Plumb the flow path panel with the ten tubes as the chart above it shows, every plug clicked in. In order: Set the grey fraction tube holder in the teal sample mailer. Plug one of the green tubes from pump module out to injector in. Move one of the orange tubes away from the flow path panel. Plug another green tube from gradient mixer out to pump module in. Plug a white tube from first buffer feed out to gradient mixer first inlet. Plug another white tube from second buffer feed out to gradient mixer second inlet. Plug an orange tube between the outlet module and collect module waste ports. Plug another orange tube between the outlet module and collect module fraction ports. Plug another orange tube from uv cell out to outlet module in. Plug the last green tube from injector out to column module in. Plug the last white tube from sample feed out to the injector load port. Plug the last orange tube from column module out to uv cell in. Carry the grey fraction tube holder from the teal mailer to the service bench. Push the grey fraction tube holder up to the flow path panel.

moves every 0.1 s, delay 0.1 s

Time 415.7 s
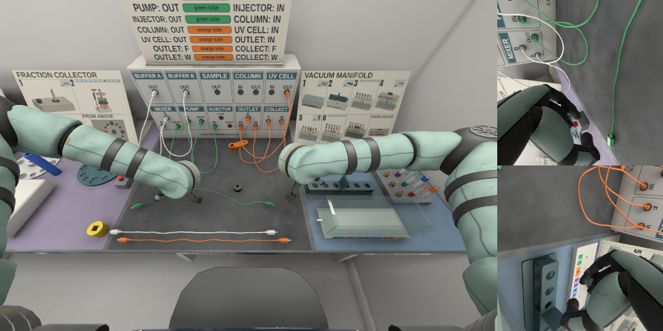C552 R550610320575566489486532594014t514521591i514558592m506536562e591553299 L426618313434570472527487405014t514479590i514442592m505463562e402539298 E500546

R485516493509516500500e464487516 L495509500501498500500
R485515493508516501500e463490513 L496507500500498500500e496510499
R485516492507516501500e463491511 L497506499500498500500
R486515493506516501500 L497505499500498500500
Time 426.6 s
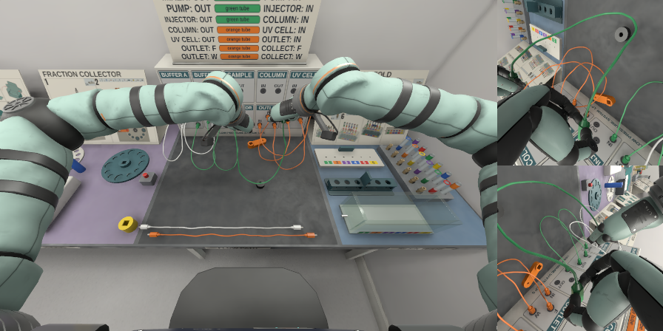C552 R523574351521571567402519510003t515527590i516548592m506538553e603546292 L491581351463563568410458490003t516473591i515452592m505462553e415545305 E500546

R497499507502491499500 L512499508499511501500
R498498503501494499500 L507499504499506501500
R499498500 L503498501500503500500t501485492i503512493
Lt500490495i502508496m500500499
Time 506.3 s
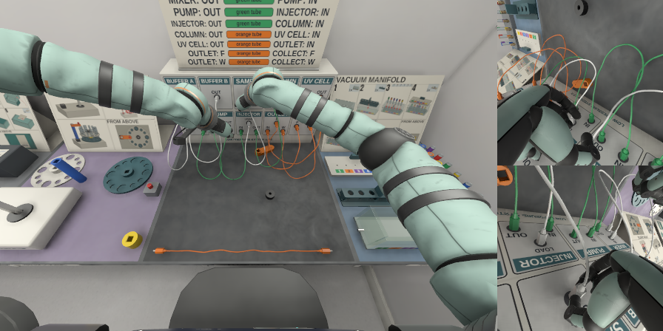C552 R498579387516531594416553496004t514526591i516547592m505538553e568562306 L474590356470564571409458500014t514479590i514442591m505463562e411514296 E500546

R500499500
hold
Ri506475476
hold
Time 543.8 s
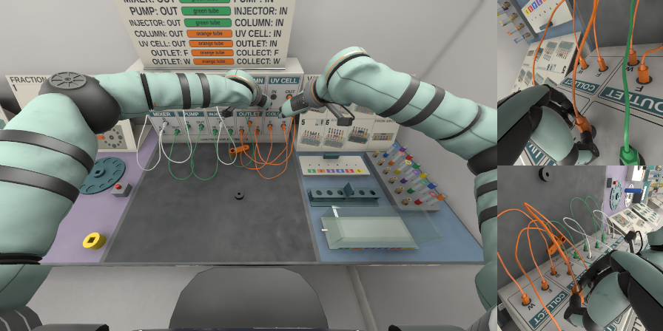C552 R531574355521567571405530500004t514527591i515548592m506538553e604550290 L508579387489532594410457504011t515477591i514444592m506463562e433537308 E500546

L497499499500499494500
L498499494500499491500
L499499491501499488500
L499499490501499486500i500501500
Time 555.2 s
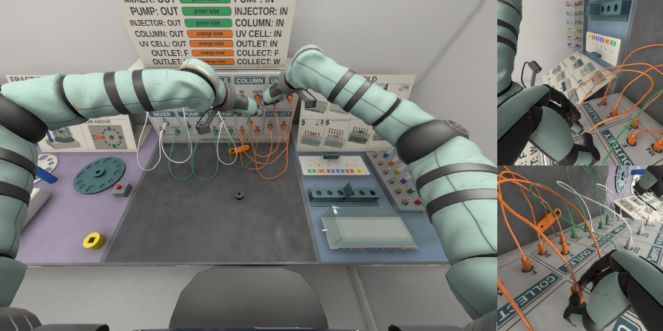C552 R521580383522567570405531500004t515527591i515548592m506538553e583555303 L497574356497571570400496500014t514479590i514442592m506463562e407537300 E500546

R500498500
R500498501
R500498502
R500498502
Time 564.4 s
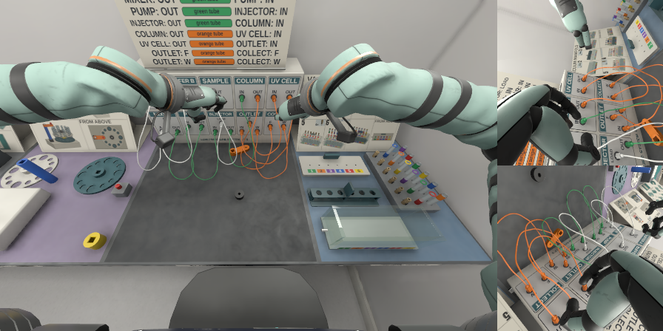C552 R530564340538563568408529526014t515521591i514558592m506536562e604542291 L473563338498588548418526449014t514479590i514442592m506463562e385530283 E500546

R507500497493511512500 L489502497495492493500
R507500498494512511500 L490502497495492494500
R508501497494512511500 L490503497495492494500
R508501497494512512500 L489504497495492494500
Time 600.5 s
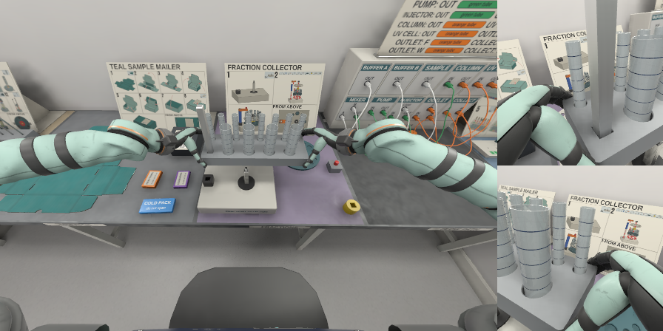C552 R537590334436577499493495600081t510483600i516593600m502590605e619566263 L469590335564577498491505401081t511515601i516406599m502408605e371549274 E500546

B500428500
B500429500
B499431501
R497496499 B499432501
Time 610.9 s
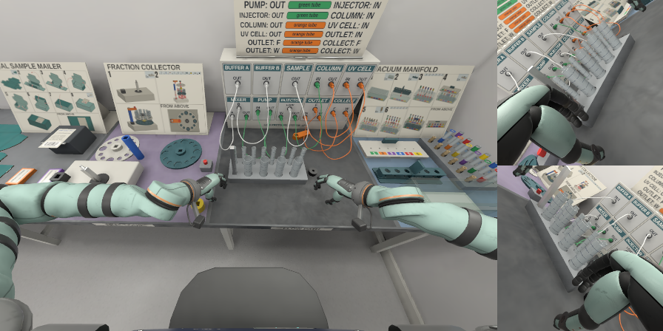C552 R556619314488597523448474582034t512509605i517555606m504554605e631568240 L476619316514597522444526421030t512488605i518446605m503446605e384570281 E500546

R490504498508492487500t500512500m500498500 L509505498509508513500t500488500m500502500e516504515
R490505500508492487500t500512500 L510504500509508513500t501496499i500504499
R489505501509492487500t500505499i500496499m500497499 L510504501509508512500t502483495i499512496m500507498
R488505501509492487500t502517495i500488496m500494498 L511505501509508512500t500496500i500499500m500501500
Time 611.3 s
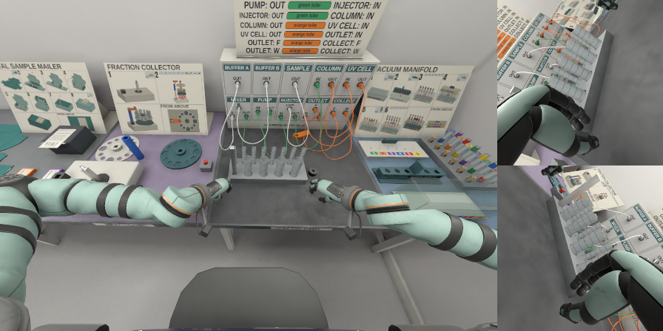C552 R552622314505593536432477569016t513523605i517551605m504552605e628576244 L480621316497593536428523434011t513475604i517452604m503449605e391572287 E500546

R488504501508491487500t500504500i501500500m499500500 L511506501509508513500t501489497i500504498m500503498
R489505502508491487500t501510497i500496498m500498499 L510505501509509513500t499505502i501494502m500497501
R489506502508492488500t499495502i500506502m500503501 L510505501509509513500t499503502
R488505502509492488500t499497501 L511505501509508512500t499505502
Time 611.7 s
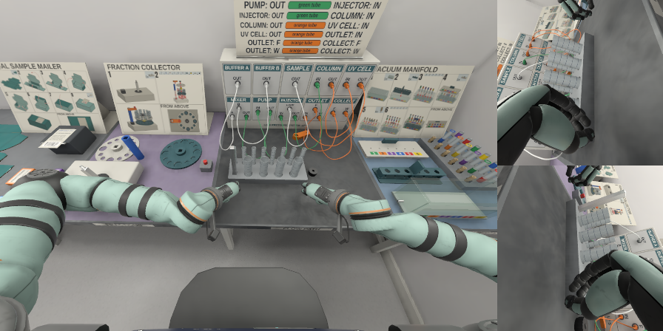C552 R548625316518585549420484557004t513531603i518547604m503549604e624583248 L485624317485585550416516447009t513472604i518450605m503449605e399575292 E500546

R488505502509492487500 L511505501509508512500e520502512
R489506501508492487500 L510506501509508512500e520500512
R490506502508492487500i500501500 L510506503508508512500e519501509
R490506504508493488500 L509506504507507511500e517501508
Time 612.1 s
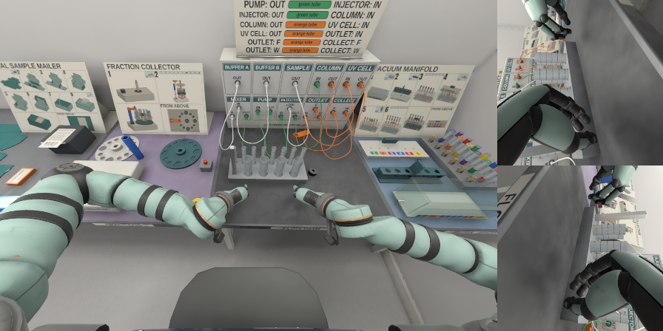C552 R543627318527573562411494545011t512527604i518551606m503551605e619589252 L489627319477574563409506460012t512473605i518449605m503448605e408576296 E500546

R492506509506495492500 L507506508506505508500
R495507513503496495500 L504506513504504505500
R498505513 L501505514502502503500
R499503511 L500504511
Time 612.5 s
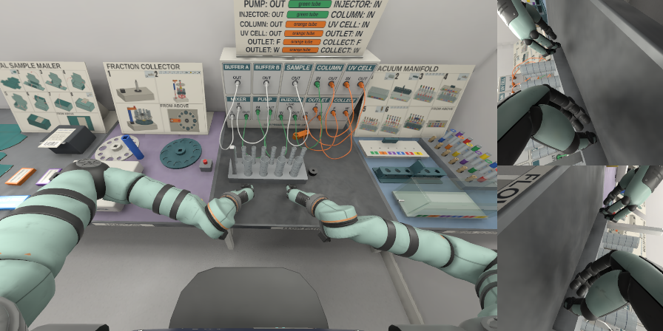C552 R541630323529567568408500539012t512527604i518552605m503551605e616591255 L491630324474567570406499465012t512473605i518449605m503448605e412575299 E500546

L500501505
R500499500
hold
hold
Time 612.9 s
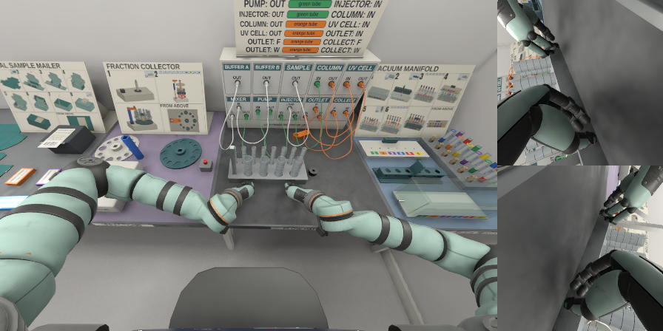C552 R541631324529567568408500539012t512527604i518552605m503551605e616591256 L492630326474567570406499465012t512473605i518449605m503448605e412575299 E500546

R499498502 L499499501
R499498505501501499500 L499499505
R499498508 L499499508
R498498509 L498498510500500499500
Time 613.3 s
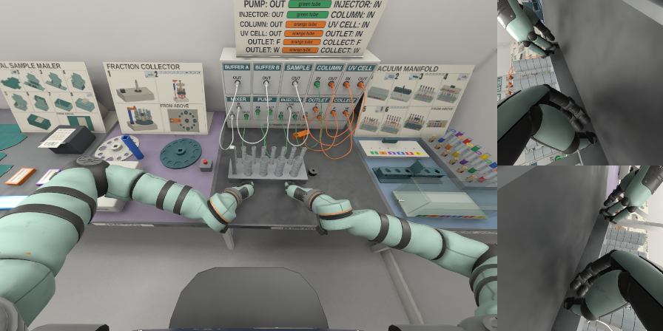C552 R541631326530567568408500540012t512527604i518552605m503551605e615591258 L492631328474567569406499465012t512473605i518449605m503448605e412574299 E500546

R497498511 L496498512
R496499514 L494498514e498490502
R495499516 L493499517m500497501e499490502
R494499518m499505502 L493500518e498492502
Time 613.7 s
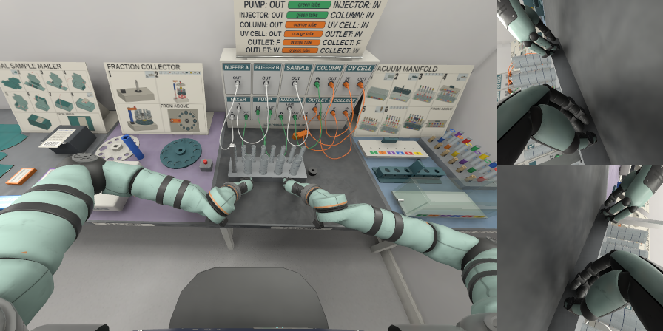C552 R540631332530566568408500540010t512527604i518552605m504547603e613592263 L490631333475567570406500466011t512473605i518449605m504451604e411571301 E500546

R494499518m499507503 L493500517m500495502e498493501
R494499517m499509504 L493499517e498493501
R494498517m499510504 L493498517m499495503e498493501
R494498517m499511504 L492499516m499495503e498495501
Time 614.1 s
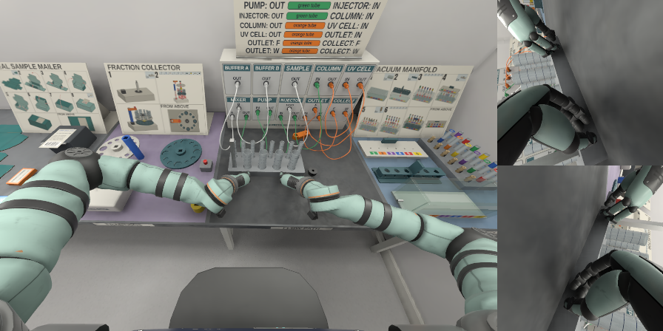C552 R537631339530567568408500540009t512527604i518552605m504547603e610592267 L488631341475567569406500466011t512473605i518449605m504450605e410568301 E500546

R493499517m499511504 L492499516m499495502e499495501
R493499516m499511504 L493499516e499495501
R494498517m499512504 L493499517e500495501
R494499517m499512505 L493499517e500495501
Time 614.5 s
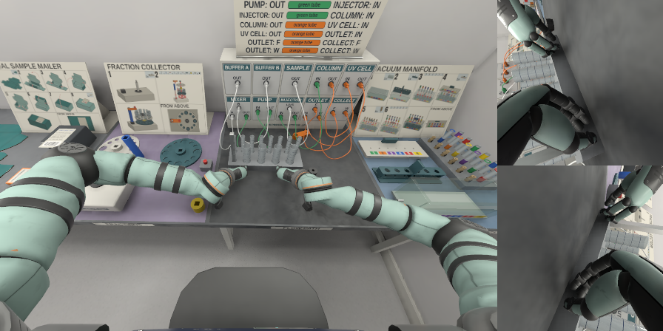C552 R535630346530567568408500540010t512527604i518552605m503549604e606592272 L485631347475567569406500466012t512473605i518449605m503448605e409566301 E500546

R494499517m500512505 L493499516e500495501
R494499517m500512504 L493499516
R494499517m500513504 L493499516
R493499517m499514504 L493499516
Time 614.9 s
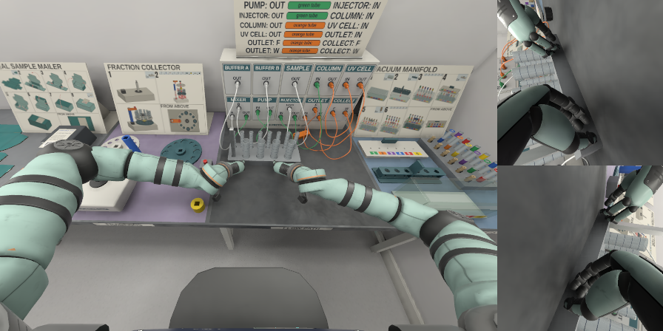C552 R533631352530567568408500540010t512527604i518552605m504549604e602591276 L483631353475567570406500466013t512473605i518449605m503447605e409564302 E500546

R493499517m499515505 L492499517m499498501
R493499517m499515505 L492499516
R493498517 L493499516
R494498517 L494499516m500499501
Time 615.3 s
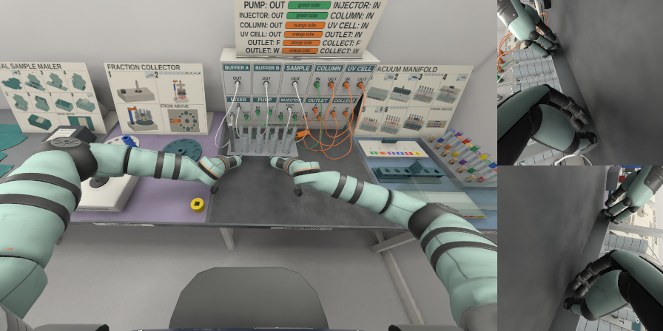C552 R530631358530567568408500540012t512527604i518552605m504552606e598591281 L481631360475567569406500465013t512473605i518449605m503447606e409563302 E500546

R494499517 L494499515
R494499517m498511503 L494500515
R494498517 L493500515
R494499517m498511502 L493499515e505496503
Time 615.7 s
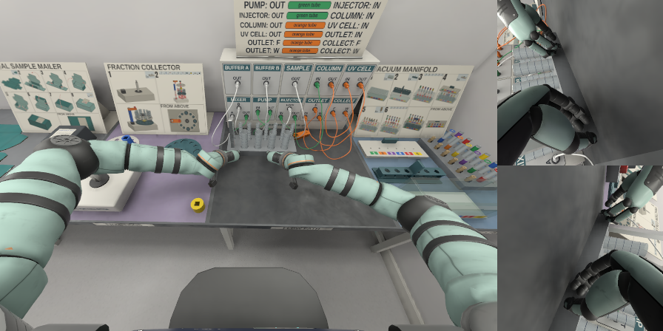C552 R528631365530567568408500540012t512527604i518552605m504553606e594590285 L478631367475567570406500466012t512473605i518449605m503448606e410562302 E500546

R494498515m499511502 L494499513
R495498512 L496499511
R496498507 L497499506m500499500
hold
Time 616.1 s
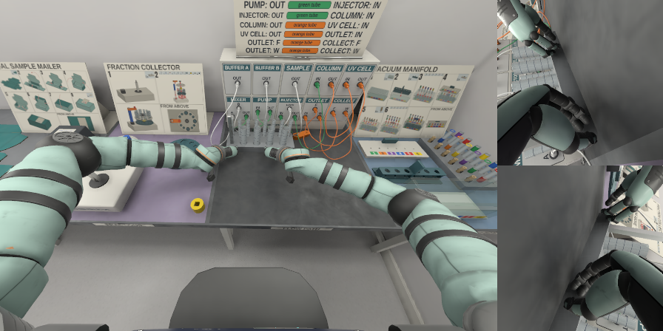C552 R526631370530567568408500540012t512527604i518552605m503551605e591589287 L476631372475567569406500465012t512473605i518449605m503448606e411561303 E500546

hold
R499498501
Lm500501499
Rm499508503
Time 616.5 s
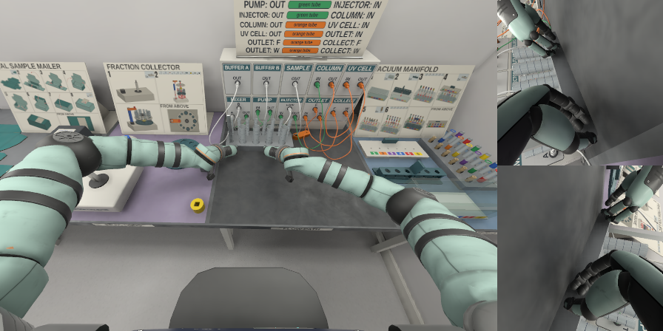C552 R526631370530567568408500540014t512527604i518552605m503555606e591589287 L476631372474567569406500465013t512473605i518449605m503447606e411561302 E500546

hold
Rm500504502
Rm500502501
Rm500501501
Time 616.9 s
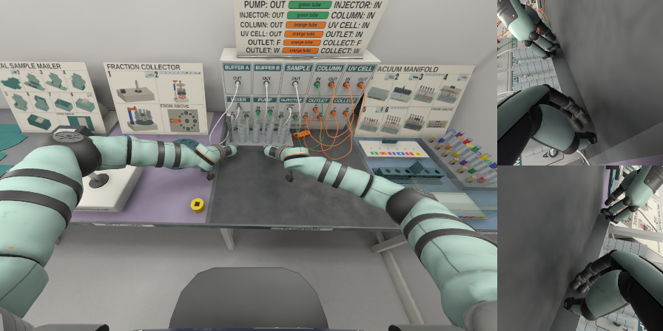C552 R526631370530567568408500540015t512527604i518552605m503558607e591589287 L476631371474567569406500465012t512473605i518449605m503448605e411561302 E500546

Rm500499500
R500498499m500498500
Rm500497499
Rm500495498
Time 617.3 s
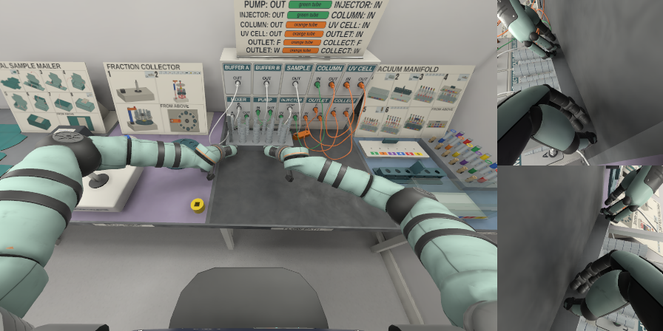C552 R526631370530567568408500540014t512527604i518552605m503556607e591589287 L476631371475567569406500465012t512473605i518449605m503448605e411561302 E500546

R500498498500501501500t500504500i500496500m500492498 L500497497t500505500i500494500m500495500
R501498497500502502500 L500496495t500511500i500489500m500489500
R503497496499505504500t501503499i500497499m500497499 L500494492t500516500i500484500m500484500
R505496496499508508500t502515494i499489495m501493497 L499490487t500518500i500483500m500482500
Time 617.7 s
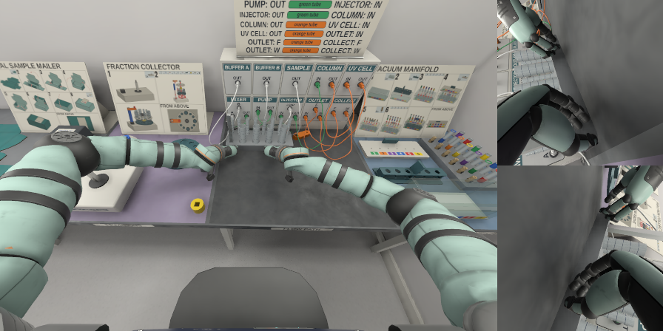C552 R527630369530568567410497544005t513531604i518548605m503549605e591590285 L476630369474567569406500465032t512483605i518438605m503438605e410560302 E500546

R506496494499510510500t500502499i500497499m500498499 L500486481t500515500i500486500m500486500
R507496493498512512500t501510497i500493498m500496499e502510491 L500483476
R509496493498513513500t500502500i500498500m500500501 L498479474
R510496494498513513500m501500500 L495475475499499500500
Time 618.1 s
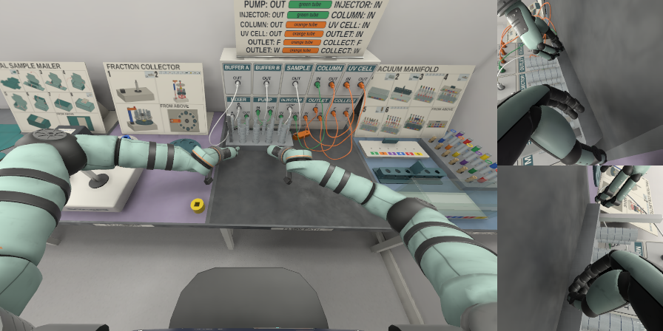C552 R530629367528575559421483559000t513537602i518544604m503545604e593595281 L476623360475567570406500465060t512497605i518425605m503425605e404556300 E500546

R510496496498513512500t500494502i500503501m500503501 L491473477497499499500e487477494
R511496497498513512500t500495502 L488471481496499498500e485472492
R512497498498513513500 L486470484496498498500
R513498499498513513500 L486469485495498498500
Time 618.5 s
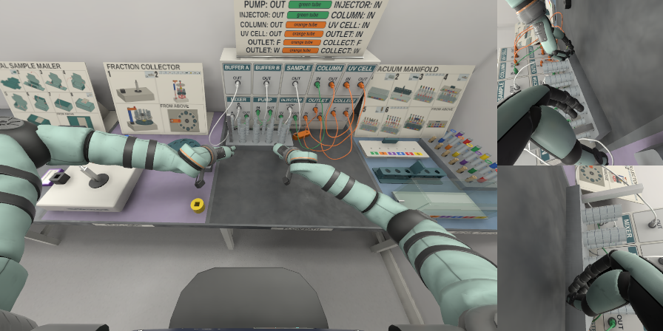C552 R534629366525582552436473572002t513532604i517547605m503547605e593600276 L472612352475571566407501464061t512498605i518425605m503424605e397545296 E500546

R514499500499513512500 L485468486495499498500
R515499501499513512500 L485468486495499498500
R515498501498513513500 L485468485495498498500
R515498501498513513500 L486468485495498498500
